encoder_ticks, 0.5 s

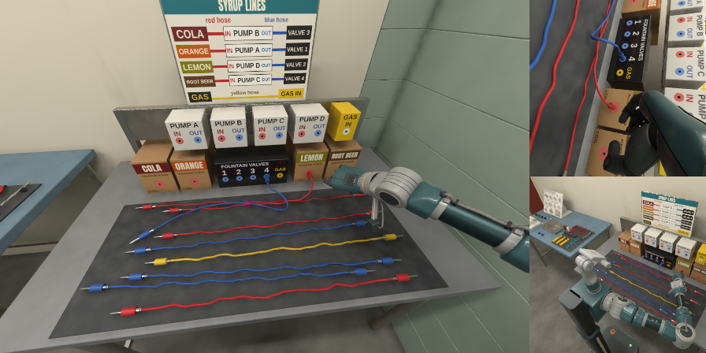R joints 50 78 -59 112 55 -34 -29, 578 -319 114, 61 -36 -70, 51 86 0, 17, tips 17 24 106, 17 69 108, 6 44 74, -10 40 66, -21 39 60. Torso joints 598. Base. Head -6 41. Camera 135 -12 567, 75 -8 -66, -10 -99 0
2621,2938,1380,3325,2676,1666,1718,17,17,24,106,17,69,108,6,44,74,-10,40,66,-21,39,60,598,0,0,2048,1980,2514

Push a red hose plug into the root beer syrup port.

2629,2906,1380,3341,2418,1474,2063,17,17,24,106,17,69,108,6,43,74,-10,40,66,-21,39,60,597,0,0,2048,1981,2515
